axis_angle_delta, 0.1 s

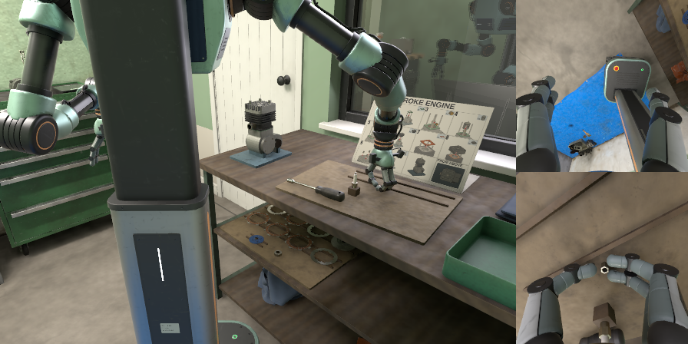R 286 -627 11, 1 0 -100, -93 -37 0, 13, tips 0 -15 130, 12 14 131, -12 14 131. L 277 253 133, 0 0 -100, 0 -100 0, 126, tips 0 75 145, 12 -74 147, -12 -74 147. Base. Camera -784 -250 540, 92 3 -40, 2 -100 -2

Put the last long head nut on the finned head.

right position: 0.0 0.0 0.0; rotation: -0.25 -0.10 0.96 0.1; gripper: 0.6; thumb: 0.0 0.5 0.0; index: 0.0 -0.5 0.0; middle: 0.0 -0.4 0.0
left position: 0.0 0.0 0.0; rotation: -0.88 0.11 -0.46 0.1
